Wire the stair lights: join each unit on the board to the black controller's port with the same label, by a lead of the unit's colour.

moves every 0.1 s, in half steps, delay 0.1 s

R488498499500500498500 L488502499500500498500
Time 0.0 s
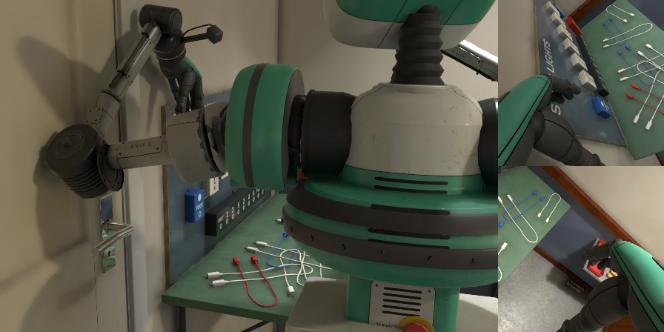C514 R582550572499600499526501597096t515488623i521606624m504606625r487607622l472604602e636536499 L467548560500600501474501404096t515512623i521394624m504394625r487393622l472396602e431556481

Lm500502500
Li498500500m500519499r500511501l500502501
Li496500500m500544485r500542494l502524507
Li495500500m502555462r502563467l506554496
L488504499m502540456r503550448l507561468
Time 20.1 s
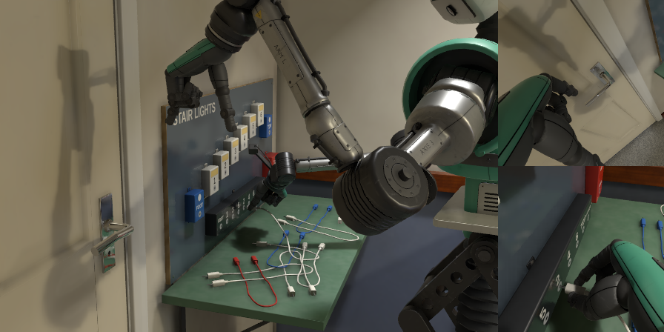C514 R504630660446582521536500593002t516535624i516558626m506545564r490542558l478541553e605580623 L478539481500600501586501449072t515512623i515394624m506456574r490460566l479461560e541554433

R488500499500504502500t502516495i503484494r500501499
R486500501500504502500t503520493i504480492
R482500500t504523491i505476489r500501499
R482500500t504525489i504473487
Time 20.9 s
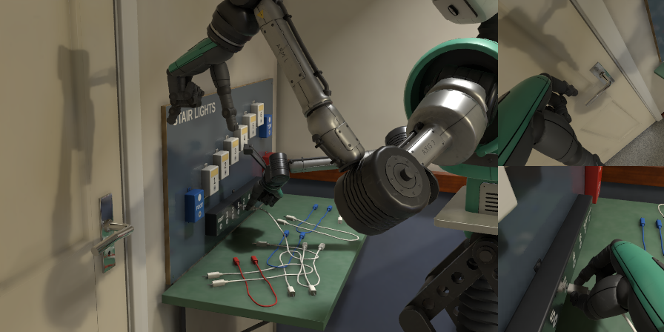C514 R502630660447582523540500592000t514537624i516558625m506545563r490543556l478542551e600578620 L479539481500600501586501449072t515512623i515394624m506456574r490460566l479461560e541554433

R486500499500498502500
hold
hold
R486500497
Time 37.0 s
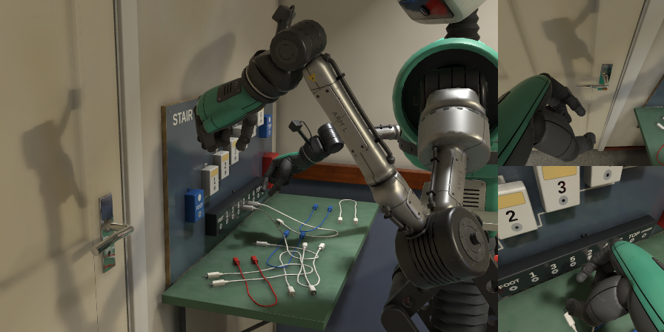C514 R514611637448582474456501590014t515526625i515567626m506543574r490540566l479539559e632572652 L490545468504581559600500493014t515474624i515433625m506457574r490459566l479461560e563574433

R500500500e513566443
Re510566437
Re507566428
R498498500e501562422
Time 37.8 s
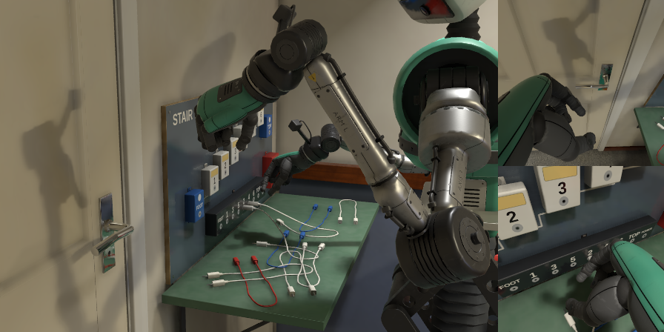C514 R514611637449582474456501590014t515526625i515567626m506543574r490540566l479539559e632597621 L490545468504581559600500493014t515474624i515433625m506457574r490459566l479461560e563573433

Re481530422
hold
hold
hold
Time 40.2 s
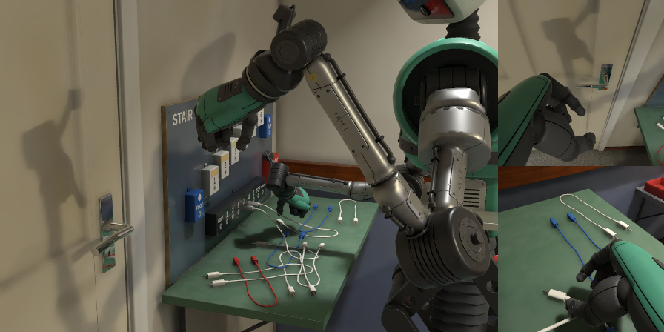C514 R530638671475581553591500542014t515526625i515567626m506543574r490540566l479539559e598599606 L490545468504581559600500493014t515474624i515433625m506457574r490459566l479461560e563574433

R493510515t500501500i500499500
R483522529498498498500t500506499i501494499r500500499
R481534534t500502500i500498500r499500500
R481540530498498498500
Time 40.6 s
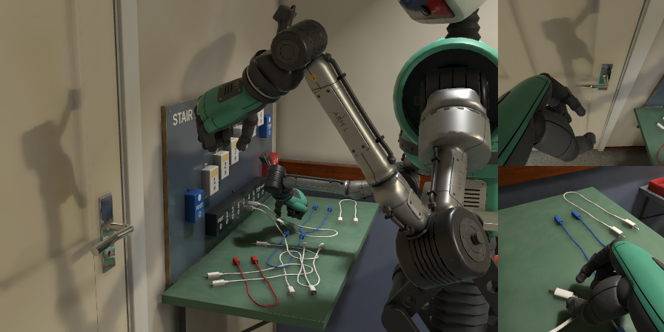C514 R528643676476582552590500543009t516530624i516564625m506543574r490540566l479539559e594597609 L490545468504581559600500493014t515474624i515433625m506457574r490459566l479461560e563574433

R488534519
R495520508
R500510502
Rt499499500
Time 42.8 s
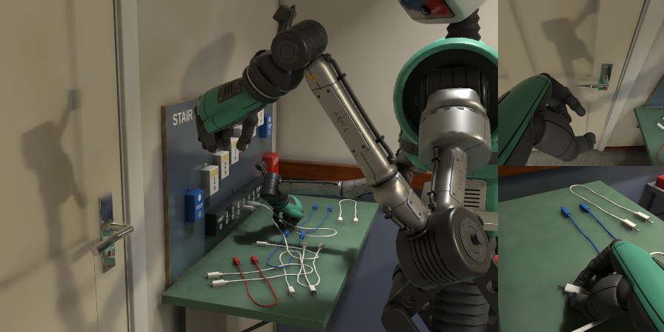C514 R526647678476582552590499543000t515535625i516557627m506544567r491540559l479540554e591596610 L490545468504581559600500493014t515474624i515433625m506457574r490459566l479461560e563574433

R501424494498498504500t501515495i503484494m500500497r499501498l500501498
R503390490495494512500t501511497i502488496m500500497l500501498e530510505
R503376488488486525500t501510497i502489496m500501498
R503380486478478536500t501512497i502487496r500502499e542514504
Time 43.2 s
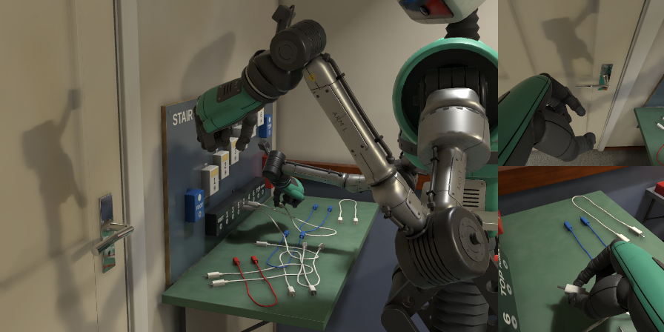C514 R526627676466582546588510547001t515534625i516557627m506544564r490541557l478541552e597598610 L490545468504581559600500493014t515474624i515433625m506457574r490459566l479461560e563573433

R503396488470474543500t501513496i503486495m500501499e546510520
R499414488465470547500t501515495i503484494e551502537
R495430487461468549500t501516495i503483494r500501499e542500528
R493444487457468548500t502518494i502482493e532498523
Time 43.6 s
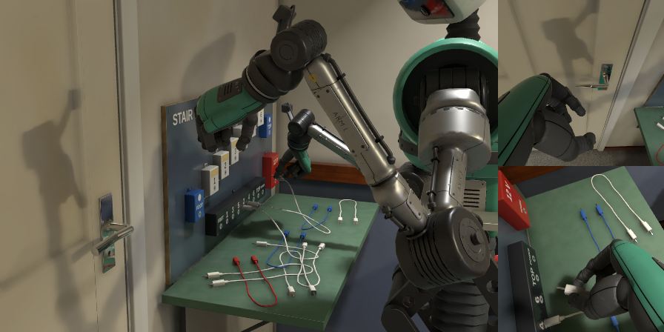C514 R524607673432572517567549556001t515535625i517557627m506545563r490543557l478541551e606599615 L490545468504581559600500493014t515474624i515433625m506457574r490459566l479461560e563573433

R493452489456468544500e517498516
R491458489454468542500e506496517
R487464491450468539500e496492522
R485466493446468535500e478488522
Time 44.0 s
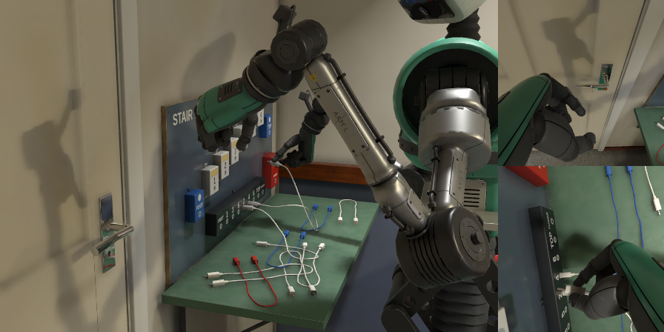C514 R521597669414546480534583545001t514535625i516557626m506545563r490543556l478541551e608598619 L490545468504581559600500493014t515474624i515433625m506457574r490459566l479461560e563574433

R479464492445468533500e462482522
R473468491445468529500t504515495i503484494e468476537
R464472495450470523500t503514496i502486495e479470552
R458476500456476520500t503516495i502484494e483466555
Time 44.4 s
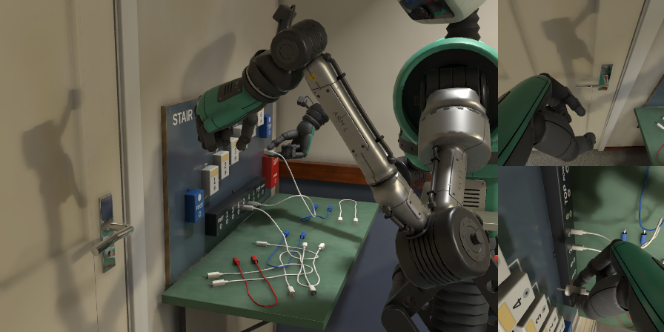C514 R515589666415512449506599513001t515535625i517557627m506545563r490543556l478541551e602593626 L490545468504581559600500493014t515474624i515433625m506457574r490459566l479461560e563574433

R459486504473486511500t503517495i502483494e488470545
R465496509487494505500t503518494i503482493e487478529
R479502506
Rt503513496i502486495l500501499
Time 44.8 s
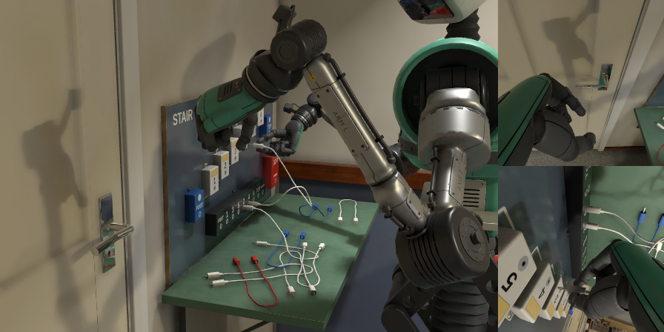C514 R508587667419500442500600500001t515535625i516557626m506545563r490543556l478541551e600588633 L490545468504581559600500493014t515474624i515433625m506457574r490459566l479461560e563574433

Rt503509497i502490497l500501500
Rm500500501r500500501l500500501
R500500500t502510497
hold
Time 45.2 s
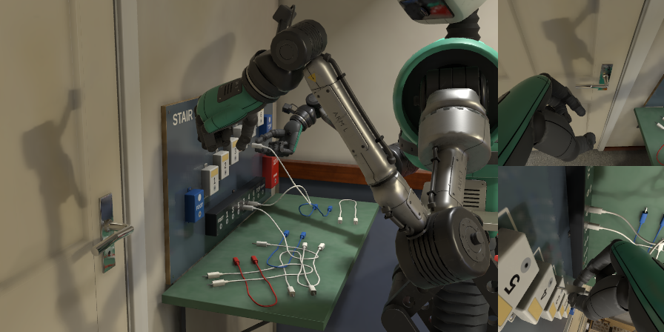C514 R508587667418500442500600500002t516534625i516557627m506545564r490543557l478542552e600589633 L490545468504581559600500493014t515474624i515433625m506457574r490459566l479461560e563574433

hold
R500500500
hold
R500500500
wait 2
R498498502499500494500
R496498504497502488500
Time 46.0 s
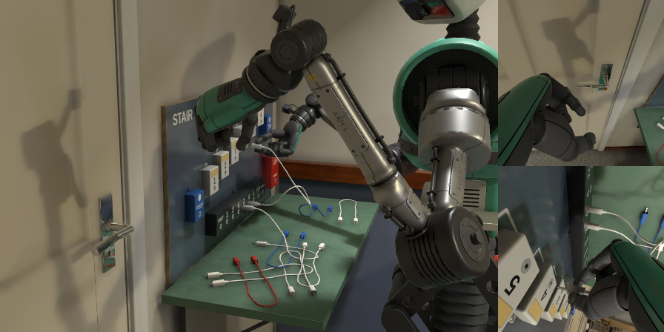C514 R508587667418501442502600500002t516534625i516557627m506545564r490543557l478542552e599588634 L490545468504581559600500493014t515474624i515433625m506457574r490459566l479461560e563574433

R495496506495504487500
R495496506495504487500e500486518
R494498503
R491500505e502488516
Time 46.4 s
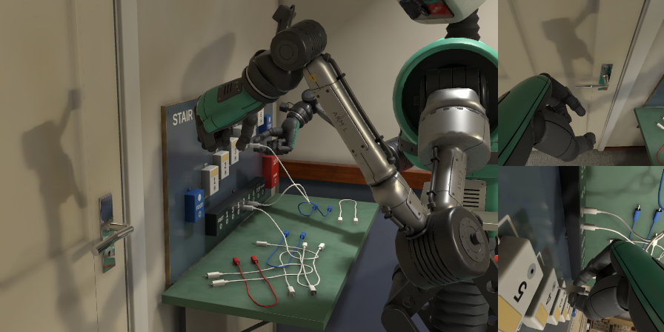C514 R507587668417506444510599497002t516534625i516557627m506545564r490543557l478542552e598585637 L490545468504581559600500493014t515474624i515433625m506457574r490459566l479461560e563574433

R490500503e499490512
R490498503
R494500501
hold
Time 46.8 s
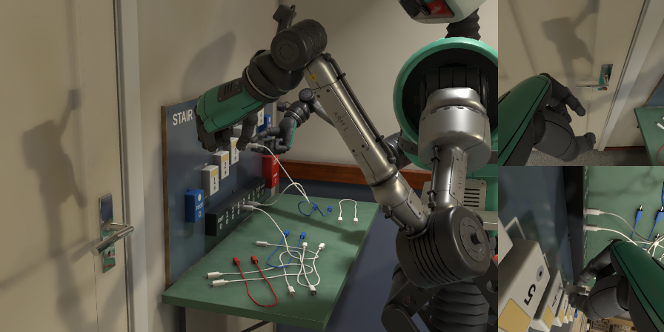C514 R505587669418506444510599497002t515535625i516557627m506545564r490543557l478542552e598584638 L490545468504581559600500493014t515474624i515433625m506457574r490459566l479461560e563573433

Rt503511497i502487496m500499501
Rt503512496i502486495m500499500
R496498500t503516495i502482493
R494498501498502496500t504524491i504474489
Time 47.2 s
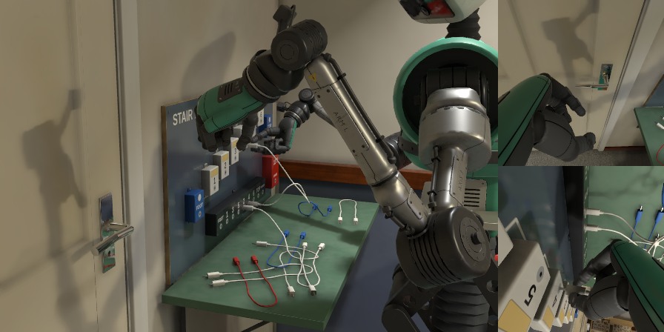C514 R505587669417506444510599497001t515535625i516557626m506544564r490543557l478542552e598584638 L490545468504581559600500493014t515474624i515433625m506457574r490459566l479461560e563574433

R490496501499502494500t506533485i507467483m500501500
R488496501498502496500t506533485m500501499r500500499l501500499
R486496501498502496500i507466482
R484496502l500500499
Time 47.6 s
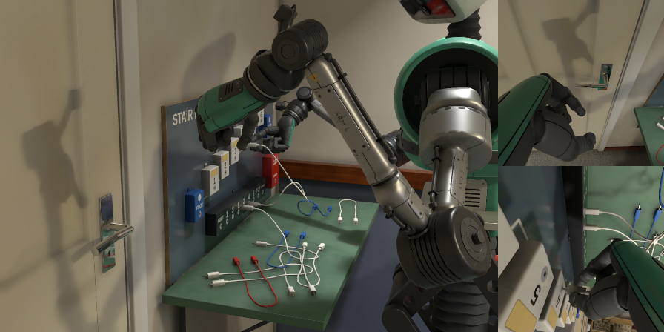C514 R504587669417509445514599496000t514536624i516557626m506545563r490543557l479542551e596583639 L490545468504581559600500493014t515474624i515433625m506457574r490459566l479461560e563574433

R486496503
R484496502
R480496502
hold
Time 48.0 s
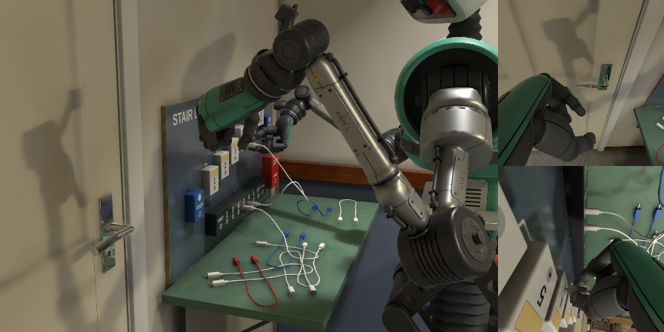C514 R503586670417510445515599495000t513537624i516557627m506545563r490543556l478542551e595581640 L490545468504581559600500493014t515474624i515433625m506457574r490459566l479461560e563573433

R484496500500502502500
R484496500t506531486m500500499
hold
Rt504524490i505473488
R492498499t502508498i502490497m500500501
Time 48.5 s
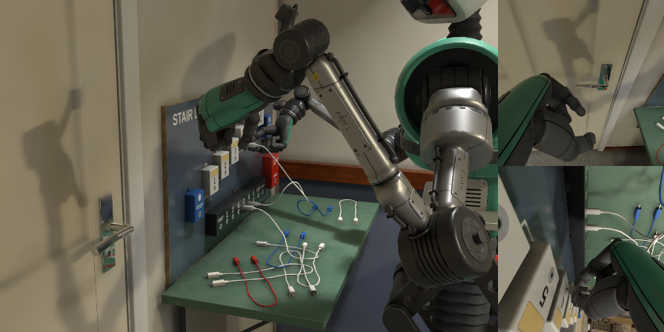C514 R503586670417510445515599495000t512537624i516558627m506545563r490543556l478542551e595581640 L490545468504581559600500493014t515474624i515433625m506457574r490459566l479461560e563573433

R498500498t501499500i500500499
R502502498t501498500i500501500
R504504496500500502500t501498500
R513504493503498508500t501498500i500501500
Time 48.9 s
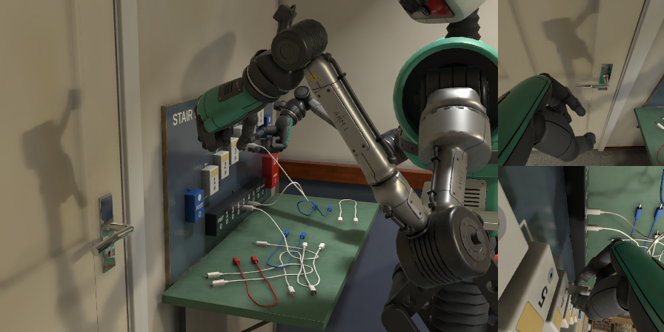C514 R503587670417509445514599495003t512535624i516560627m506545564r490543556l478542551e596582639 L490545468504581559600500493014t515474624i515433625m506457574r490459566l479461560e563573433

R521506490506498517500t501495500i499506499m500499501r500499501l500499501
R523506486506498519500t501492500i499507499m500499505r500498504
R521506488504496516500t502492500i499505499m500501504l501498505
R513502493503498510500t502497500i500501499m500499506r500499507l501499504
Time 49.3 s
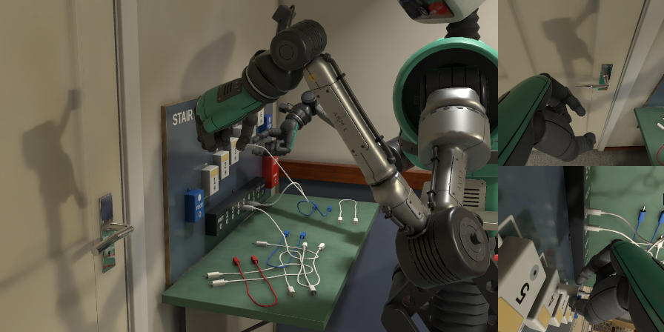C514 R507588667417502444503600499012t513528624i515565626m507544567r490541559l478541552e602588635 L490545468504581559600500493014t515474624i515433625m506457574r490459566l479461560e563574433

R504500498t501502500m500500504l501498504
Ri500499500m500500502r500500504l500500504
R500500500m500500502r500500502
Rt500503500i500498500m500499503r500500502l500500503
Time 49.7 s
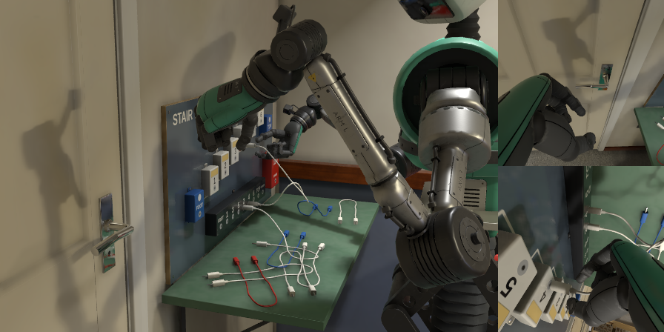C514 R508588667417500444500600500012t515528624i515566625m507544571r490540565l478539558e603589634 L490545468504581559600500493014t515474624i515433625m506457574r490459566l479461560e563573433

R500496500500498500500t500505500i500495500
R500496502i500495500
R500496502t500504500i501495500
Rt500504500i501495500
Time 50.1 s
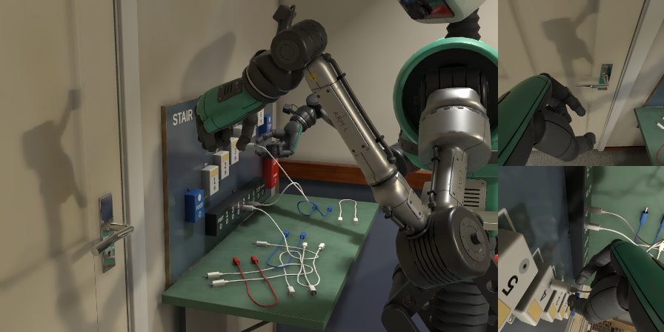C514 R508587667418500443500600500004t515533624i515561626m507543574r490540566l478539560e602588635 L490545468504581559600500493014t515474624i515433625m506457574r490459566l479461560e563573433

Rt500504500i501495500
Rt500504500i500495500
Rt500504500i500495500
Ri500498500
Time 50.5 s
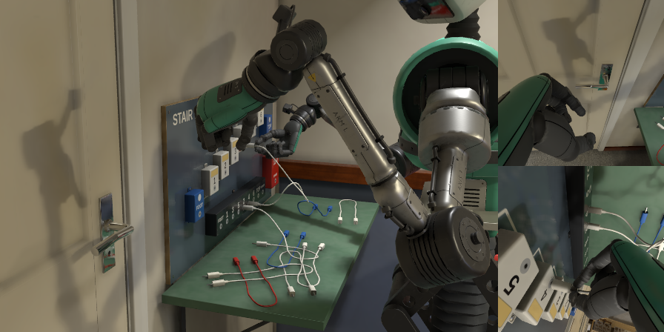C514 R508587667418500443500600500000t515537625i516556626m507543574r490540566l478539560e602588635 L490545468504581559600500493014t515474624i515433625m506457574r490459566l479461560e563573433

R496500502t500506498i501493497r500500499l501501499
R492498503t501515495i503484494m500500497r500500497l501500497
R490496503498500498500t503521492i504479491l501500497
R487496505m500500497r500500497l501500497
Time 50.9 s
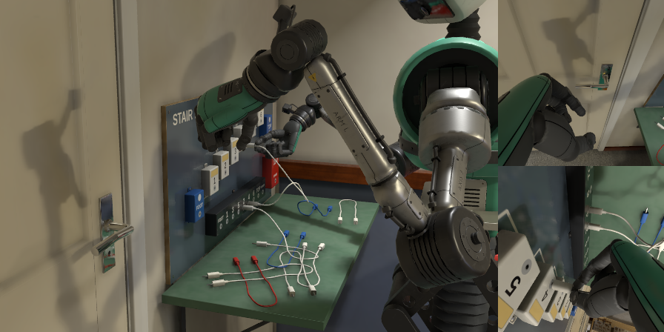C514 R508587667418501443501600500000t513538624i516554626m507543572r490540564l479539558e602587635 L490545468504581559600500493014t515474624i515433625m506457574r490459566l479461560e563574433

R485494505500500500500m500500497r500500497l501500497
R482494504t504519493m500500497
R477494506m500500497r500500497l500500498
R475496506
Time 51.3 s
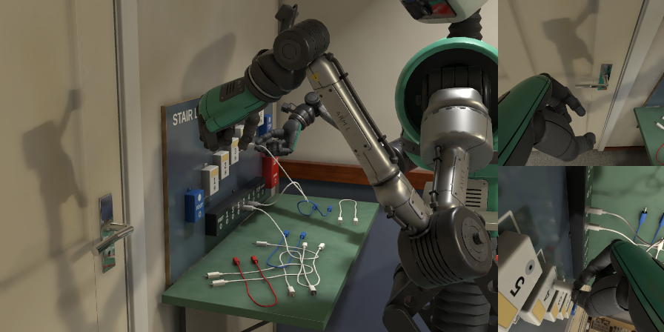C514 R507587668418501443502600500000t513539624i516554626m507543568r491540561l480539555e600586636 L491545468504581559600500493014t515474624i515433625m506457574r490459566l479461560e563573433

Rm500500497r499500497l500500498
Rt504515495i503483494m500500497l500501498
Rt504509497i502489496m500501498r500501499l500501499
Rt504507498i502490497m500501501r500502500l500501501
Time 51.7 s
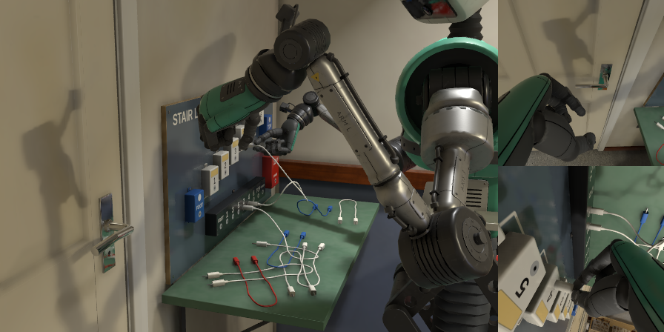C514 R507587668418501442502600500000t512539624i516555626m507543565r490540558l479540552e600586637 L491545468504581559600500493014t515474624i515433625m506457574r490459566l479461560e563573433

hold
R490498501t503508498m500500503r500500502l500500502
R496500500
R500502498
R502502496
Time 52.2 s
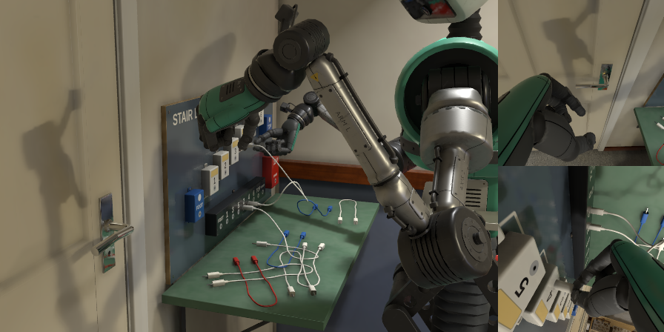C514 R507587668418501443501600500000t513538625i516555626m507544568r490541560l478540554e601587636 L490545468504581559600500493014t515474624i515433625m506457574r490459566l479461560e563573433

R502500498
Rt502511496i502489496m500500499
Rt502512496i502488496r500501499l500501499
Rt502513495i502487495m500500498r500501498
Rt502514495i502486494m500500498l500501498
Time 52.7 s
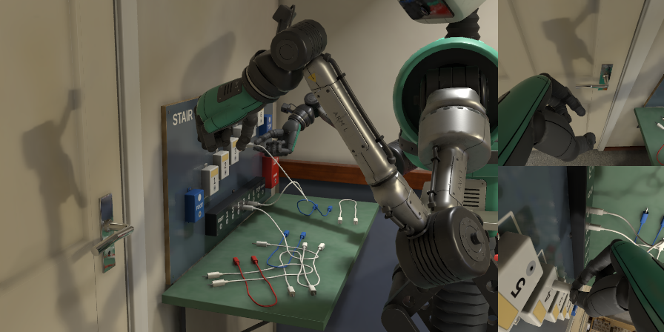C514 R507587668418501443501600500000t515538625i518554626m507544566r490542559l478541554e601587636 L490545468504581559600500493014t515474624i515433625m506457574r490459566l479461560e563573433

Rt502515495i502485494m500500497r499501498
Ri501485494r499501498l500501498
R502498500
Rm500501499r500501498
hold
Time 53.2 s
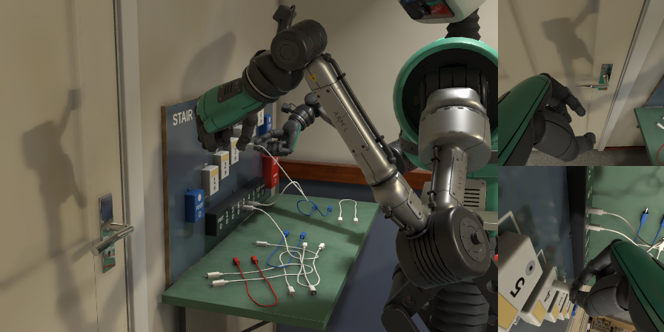C514 R507587668418501443501600500000t515538625i516554626m507544564r490543557l478542552e601587636 L490545468504581559600500493014t515474624i515433625m506457574r490459566l479461560e563573433

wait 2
R502498500t501512496i502488496r500499501
R504498500t501503498i501498498m500498503r500500503l501498502
R506498503t500492499i499509499m500499508r500497506l501498506
R510496505t500488500i498513500m499499509r500498505l501498507
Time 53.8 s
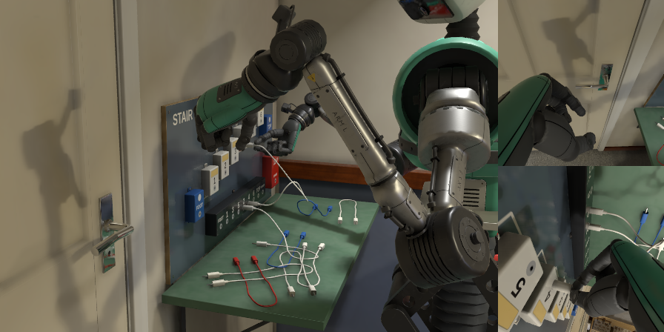C514 R508587668418501443501600500000t515538624i517555626m507544565r490543558l478541553e602587636 L490545468504581559600500493014t515474624i515433625m506457574r490459566l479461560e563573433

R525490514502498500500t500488500i498514500r500499503
R546488524508492499500i499507500m500499503r500500502l500499503
R581496532527478495500t500498500i500502500m500500502r500500502e571476551
R611508535543464490500r500500502e618454573
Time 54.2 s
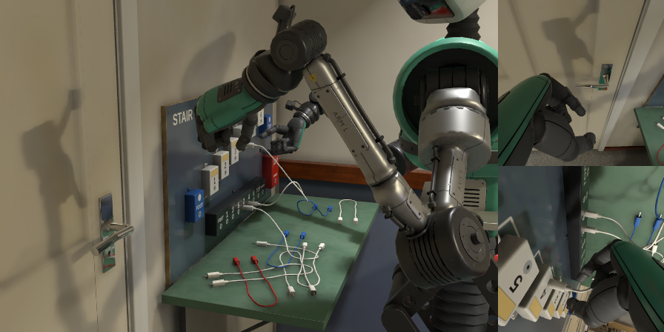C514 R513585671419502441501600502014t515527624i515567625m506543573r490541563l479539559e604586638 L490545468504581559600500493014t515474624i515433625m506457574r490459566l479461560e563573433

R622516530553456491500r500500502e623448562
R618520523557454495500r500500502
R611524517556452499500
R607526512556452503500
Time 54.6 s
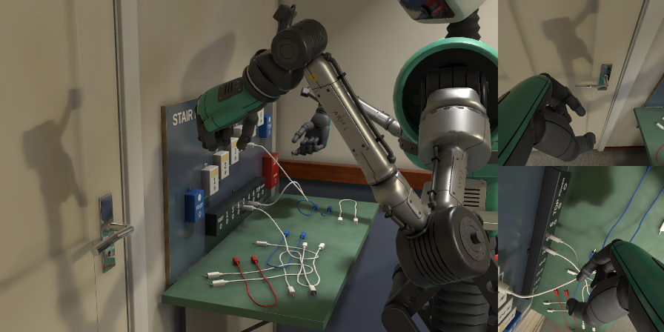C514 R541590677443535426499590543014t515526624i515568626m506543574r490541565l478539559e632577648 L490545468504581559600500493014t515474624i515433625m506457574r490459566l479461560e563574433

R606528510557452511500
R606532508557452515500
R606534506554452521500
R608534506552452525500
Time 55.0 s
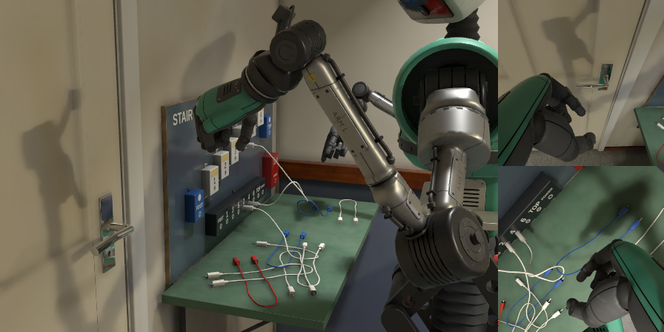C514 R565597678464562430473565571014t515526624i515568626m506543574r490541566l478539559e649581637 L490545468504581559600500493014t515474624i515433625m506457574r490459566l479461560e563574433

R608534504549452529500
R606534502547452531500
R600534504541456534500
R592534503535460533500
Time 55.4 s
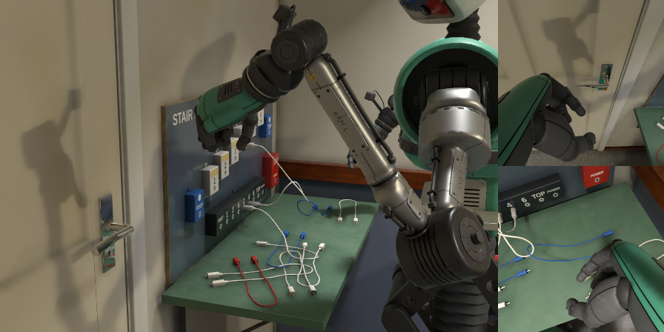C514 R588605679471578445437528573014t515526624i515568626m506543574r490541566l478539559e660586619 L490545468504581559600500493014t515474624i515433625m506457574r490459566l479461560e563574433

R576530503527466529500
R558522504520472524500
R532512501511484515500
R510504501504494504500
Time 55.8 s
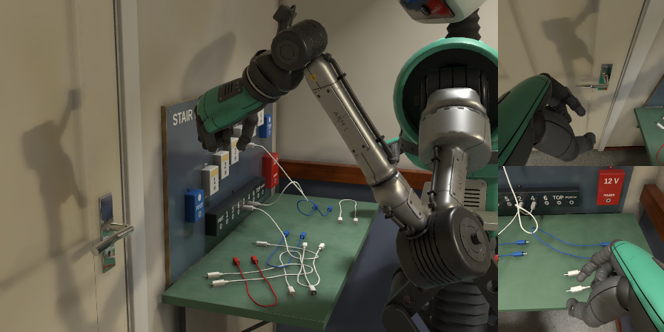C514 R603610680466581452420501560014t515526624i515568626m506543574r490541566l478539559e661587612 L490545468504581559600500493014t515474624i515433625m506457574r490459566l479461560e563574433

R500500500
hold
B500500501
B500499510
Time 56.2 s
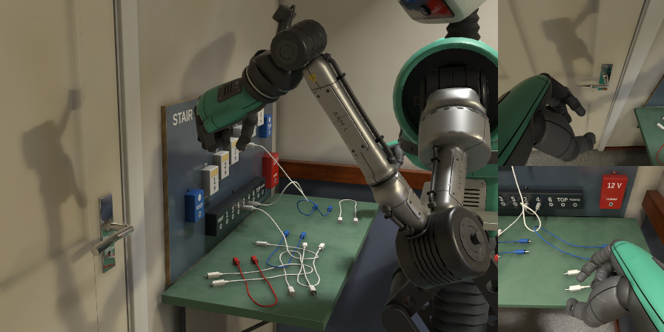C514 R603611680466581452419501559014t515526624i515568626m506543574r490541566l478539559e661587612 L490545468504581559600500493014t515474624i515433625m506457574r490459566l479461560e563574433

B501496527
B502494545
B502492557
B502492562
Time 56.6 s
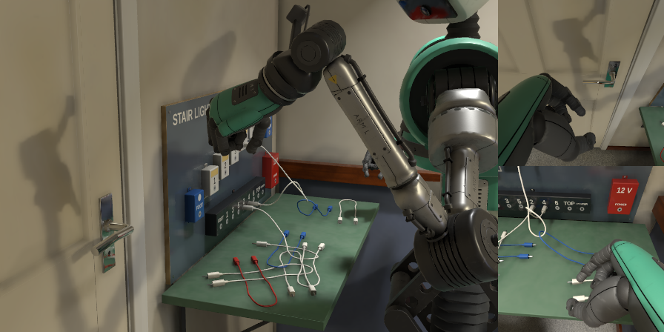C514 R590611681471581450414501551014t515526624i515568626m506543574r490541566l478539559e653587620 L497545459499581559600500502014t515474624i515433625m506457574r490459566l479461560e576573431

R500500500 B501492559
B501493549
B501495534
hold
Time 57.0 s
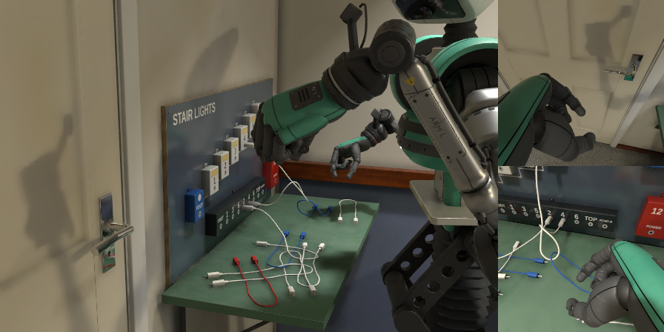C514 R568611680479581445407501536014t515526624i515568626m506543574r490541566l478539559e641587629 L512545446489581558598500518014t515474624i515433625m506457574r490459566l479461560e592574431

hold
hold
hold
hold
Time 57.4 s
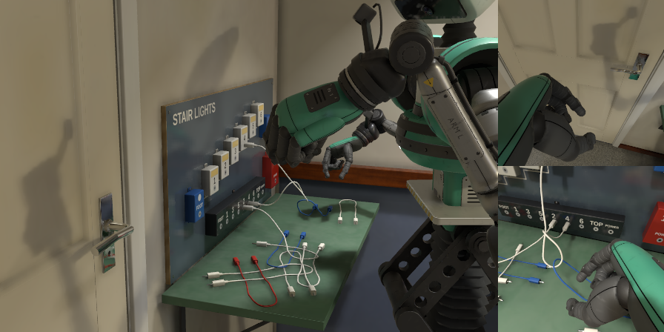C514 R566611680480581445406501535014t515526624i515568626m506543574r490541566l478539559e641587629 L513545445488581558598500520014t515474624i515433625m506457574r490459566l479461560e593574431

hold
hold
hold
hold
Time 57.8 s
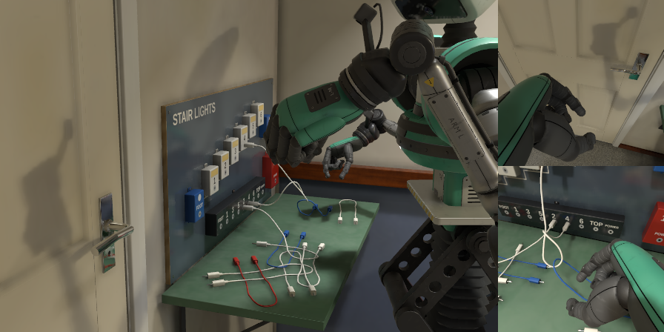C514 R566611680480581445406501535014t515526624i515568626m506543574r490541566l478539559e641587629 L513545445489581558598500520014t515474624i515433625m506457574r490459566l479461560e593574431

R498498474500492500500
R495500445500484500500
R492500413500476500500
R490498391500468500500
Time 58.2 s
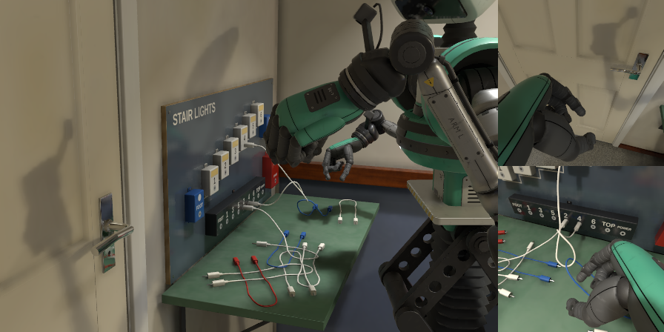C514 R565611669486581444403501525014t515526624i515568626m506543574r490541566l478539559e642588626 L513545445489581558598500520014t515474624i515433625m506457574r490459566l479461560e593574431

R491498379498464500500
R492498377498464500500
R491500383498466500500e531482487
R490500393498468500500e530478497
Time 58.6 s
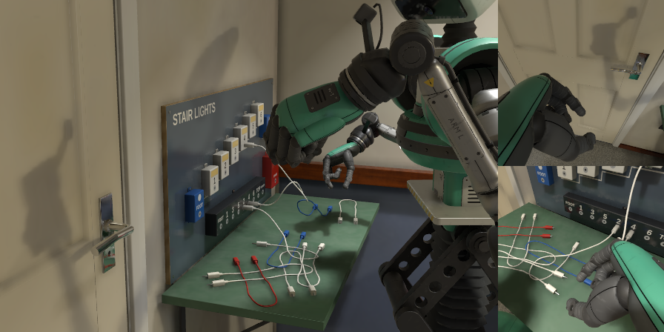C514 R563610644501581442400501500014t515526624i515568626m506543574r490541566l478539559e647587619 L513545445489581558598500520014t515474624i515433625m506457574r490459566l479461560e593574431

R494500411498474500500
R494498433498480500500
R497500464
R499500488500496500500
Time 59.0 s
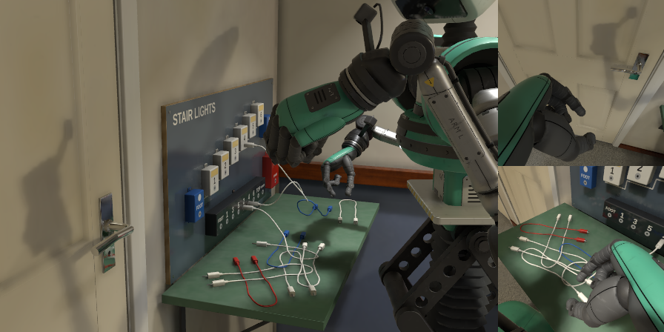C514 R562610629510581442401501485014t515526624i515568626m506543574r490541566l478539559e649586618 L513545445489581558598500520014t515474624i515433625m506457574r490459566l479461560e593573431

hold
hold
hold
R496498500
R490498499
